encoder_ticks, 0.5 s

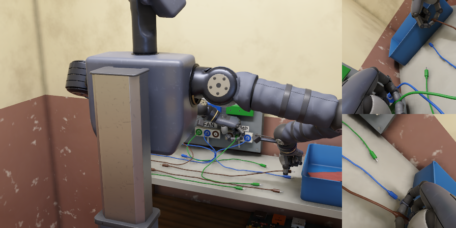R joints -18 82 -19 123 18 -46 69, 400 -402 51, 2 -9 -100, 100 -9 3, 0, tips 17 37 105, 19 57 107, 6 45 62, -10 43 56, -22 42 51. L joints 63 0 -80 49 113 -36 -77, 597 -180 87, 23 -35 -91, 7 94 -34, 0, tips 20 -38 105, 19 -52 107, 7 -45 63, -10 -42 57, -22 -42 51. Torso joints 760. Base. Camera -970 -457 673, 90 34 -28, 35 -94 -2
1842,2980,1831,3445,2257,1519,2827,0,17,37,105,19,57,107,6,45,62,-10,43,56,-22,42,51,2768,2046,1132,2605,3333,1643,1170,0,20,-38,105,19,-52,107,7,-45,63,-10,-42,57,-22,-42,51,760,0,0,2048

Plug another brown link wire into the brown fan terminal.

1854,2966,1826,3439,2264,1515,2810,0,21,57,92,24,36,91,6,45,62,-11,43,55,-21,41,52,2778,2046,1119,2599,3346,1656,1172,0,21,-60,90,24,-31,91,7,-45,63,-10,-43,56,-21,-42,51,761,1,0,2049
